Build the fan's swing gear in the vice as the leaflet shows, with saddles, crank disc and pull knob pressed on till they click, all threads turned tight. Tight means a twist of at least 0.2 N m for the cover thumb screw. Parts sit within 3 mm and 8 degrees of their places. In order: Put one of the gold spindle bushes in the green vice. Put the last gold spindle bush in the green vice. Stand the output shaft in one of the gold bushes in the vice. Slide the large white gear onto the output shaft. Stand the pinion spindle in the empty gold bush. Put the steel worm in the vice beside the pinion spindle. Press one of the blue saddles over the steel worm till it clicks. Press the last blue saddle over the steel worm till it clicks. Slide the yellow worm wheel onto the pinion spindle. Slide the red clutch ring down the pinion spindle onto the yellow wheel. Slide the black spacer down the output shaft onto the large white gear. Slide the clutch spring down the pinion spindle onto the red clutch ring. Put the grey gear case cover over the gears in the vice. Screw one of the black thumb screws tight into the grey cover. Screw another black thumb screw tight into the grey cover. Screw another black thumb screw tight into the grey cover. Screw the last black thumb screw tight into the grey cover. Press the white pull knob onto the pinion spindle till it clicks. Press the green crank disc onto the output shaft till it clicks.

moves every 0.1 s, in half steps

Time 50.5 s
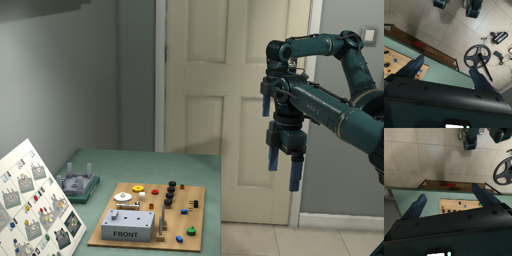C517 R566599599500600500524500403110e629544639 L556607503500600499523499403110e590564437

hold
R500494500 L500494500
R500482500e500482500 L500482500e500482500
R500464500e500464500 L500464500e500464500
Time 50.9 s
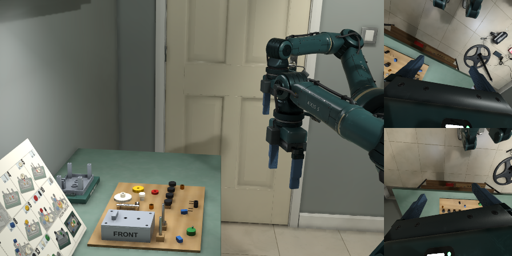C517 R566596599500600500524500403110e629543639 L556604503500600499523499403110e590563438

R500452500e500454500 L500450500e500452500
R500446500e502454499 L500446500e501452502
R500452500e502456499 L500452500e501456502
R500460500e500458500 L500460500e500460500
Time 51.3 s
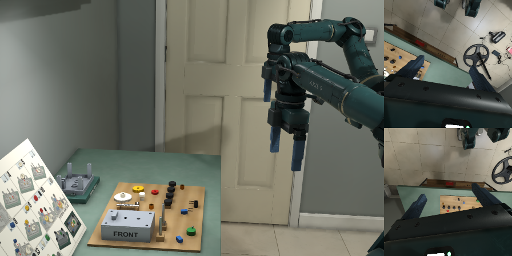C517 R566587599500600500524500403110e630533639 L556595503500600499523499403110e591553438

R500468500e498460501 L500468500e499462498
R500478500e498470504 L500480500e499472498
Re498486501
R500500500
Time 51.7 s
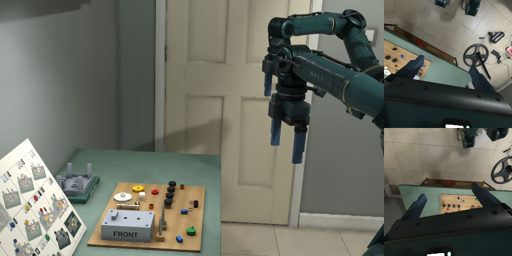C517 R566582599500600500524500403110e629527639 L556590503500600499523499403110e590547437

hold
hold
hold
hold
B501497502
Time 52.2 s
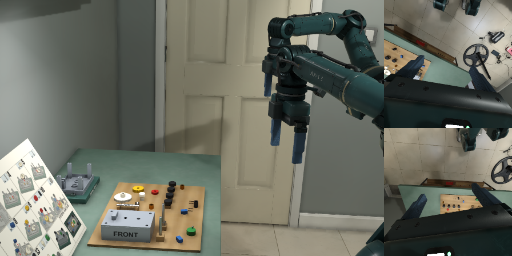C517 R566582599500600500524500403110e629527639 L556590503500600499523499403110e590548437

B502493504
B504490505
B505487506
B506484508
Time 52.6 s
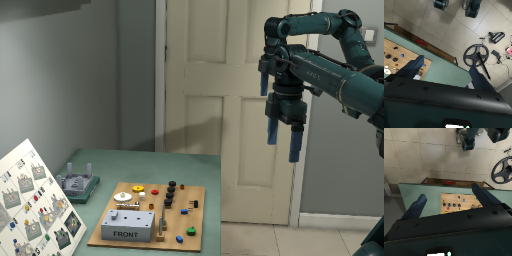C517 R563582601500600500525500403110e626527642 L555590505500600499524499403110e589548440

B507481511
B508478512
B509476513
B510473514
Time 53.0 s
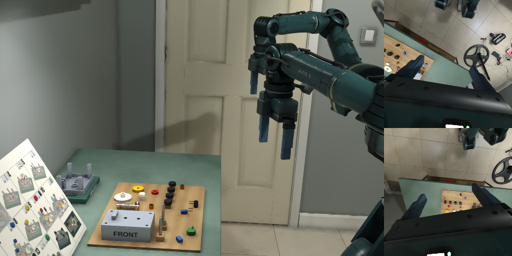C517 R555582606500600500528500404110e616527649 L550590510500600499527499404110e587548445

B511471516
B511468517
B512467518
B513465519
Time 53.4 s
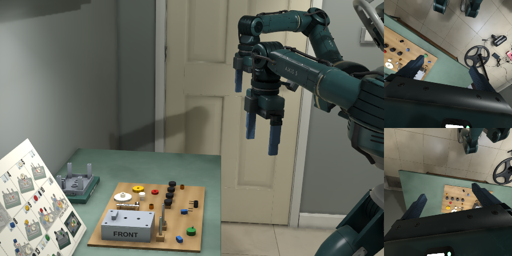C517 R545582611500600500532500405110e603527658 L544590515500600499531499405110e583548453

B514463520
B515462521
B515461521
B515460521
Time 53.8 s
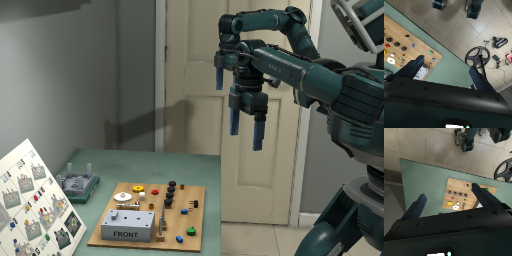C517 R530582618500600500538500407110e585527668 L535590522500600499537499407110e578548463

B515459522
B515459522
B515459522
B515460522
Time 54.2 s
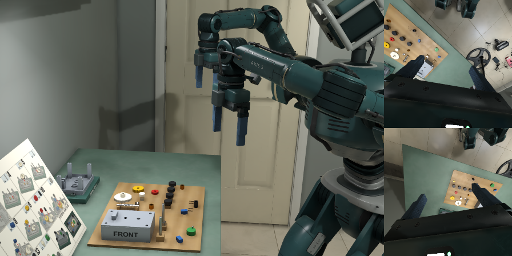C517 R512582625500600500544500410110e565527678 L524590530500600499544499410110e571548473

B515460522
B515461521
B515462521
B514463520
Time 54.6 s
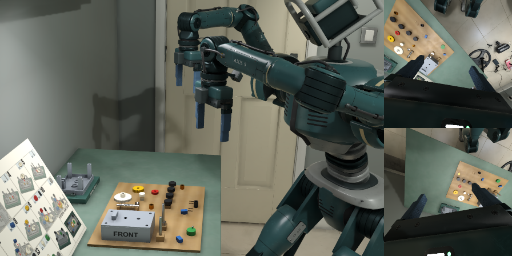C517 R496582631500600500550500413110e546527687 L513590536500600499549499413110e565548482

B513464519
B513466518
B512468517
B511470516
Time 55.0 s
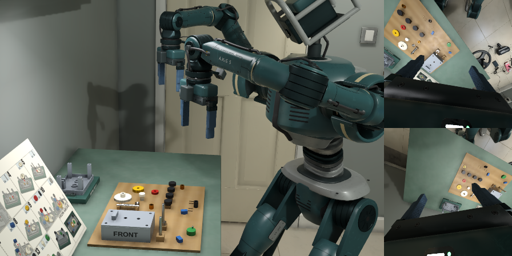C517 R482582634500600500554500416110e528527693 L504590541500600499554499416110e558548490

B510472515
B509475514
B508478512
B507480511
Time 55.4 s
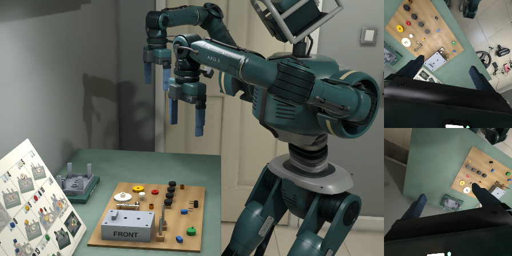C517 R471582637500600500558500418110e515527697 L497590544500600499557499418110e553548495

B507483509
B505486507
B504490505
B502493504
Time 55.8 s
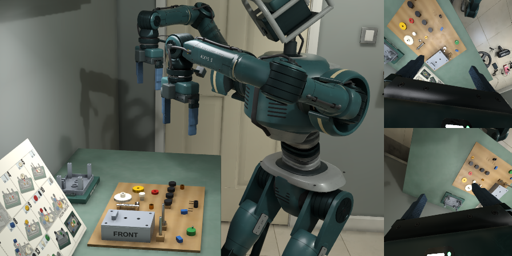C517 R465582638500600500560500420110e508527699 L493590546500600499559499419110e550548498

B502496503
hold
hold
hold
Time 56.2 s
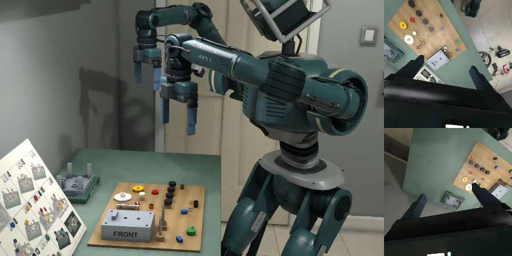C517 R464582638500600500560500420110e506527700 L492590546500600499559499419110e550548499

hold
hold
L526500484
L553500467
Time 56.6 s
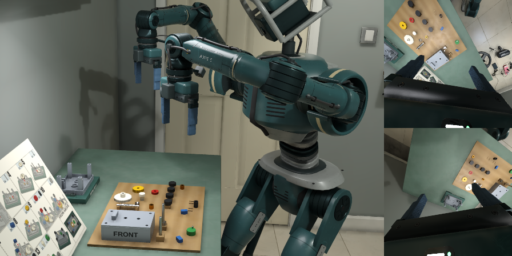C517 R464582638500600500560500420110e506527700 L494590545500600499559499419110e551548497

L576500451
L587500445
L591500441
L593500440e595506446
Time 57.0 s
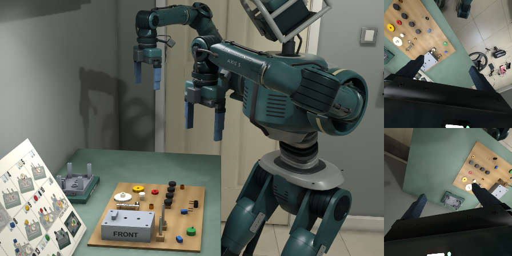C517 R464582638500600500560500420110e506527700 L511590534500600499559500419110e567550485

L594500439
L596498440
L596500440
L596500440
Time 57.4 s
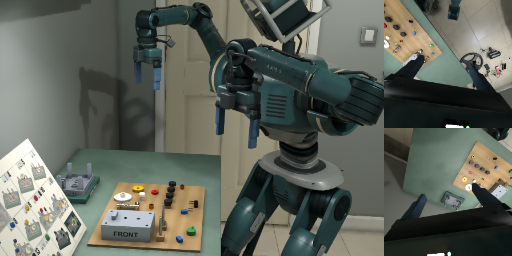C517 R464582638500600500560500420110e506527700 L531590522499600499559500419110e589553476

L593500440
L590500442
L576500451
L558500463
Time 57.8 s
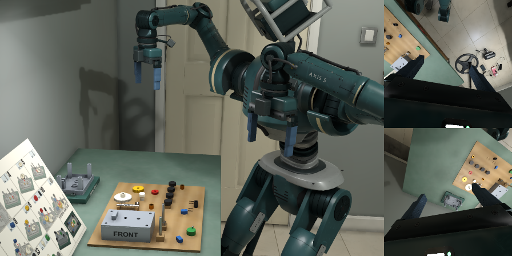C517 R464582638500600500560500420110e506527700 L550590511500600500559500420110e612558474

L532500479
hold
hold
hold
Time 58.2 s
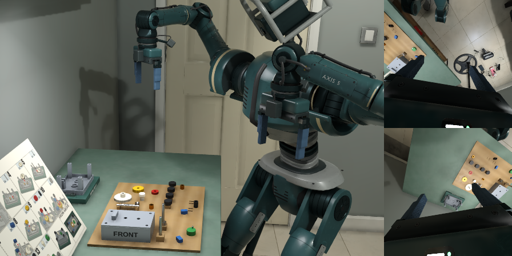C517 R464582638500600500560500420110e506527700 L554590508500600499559500419110e617560475

hold
R500504500499504498500
R498510501496508498500
R497516503492512496500e494528518
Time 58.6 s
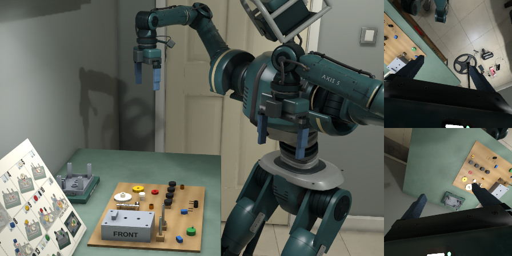C517 R464583638501600499558499418110e506528700 L554590508500600499559499419110e617560475

R497522503488518494500e490542526
R496530501487522493500e487552529
R496538495485526491500e483558527
R499546486483528488500e479568525
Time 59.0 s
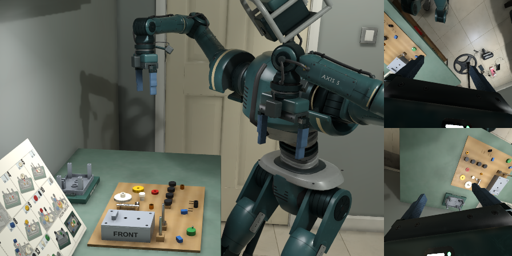C517 R463589638505599489544488411110e503538705 L554590508500600499559499419110e617560475

R501550476482530484500e471580521
R505554465482528481500e465584513
R506556451484526480500e456586503
R512556436485524479500e448588490
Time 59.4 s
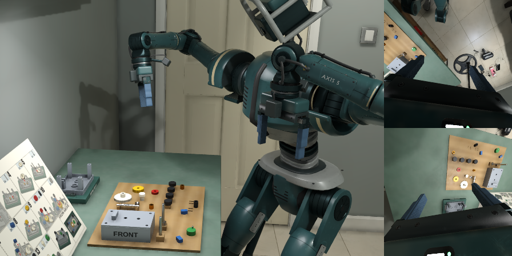C517 R464600631514596474523472407110e496555708 L554590508500600499559499419110e617560475

R521554421488522476500e438590478
R526548409493518475500
R534542400497514477500e427570446 Le501500502
R542536396500510482500e428556437
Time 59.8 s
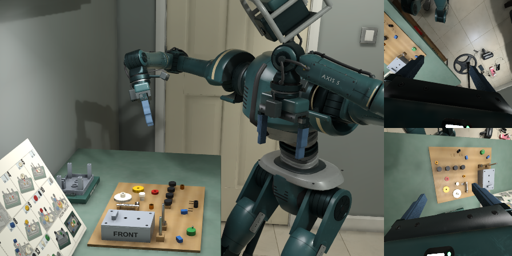C517 R468609615525591467506464407110e482573700 L554590508500600499559499419110e617560475

R549528396504506486500e428538424
R556524401511504488500e428526412
R558520406515504493500e432508403
R560518418517502502500e440494401
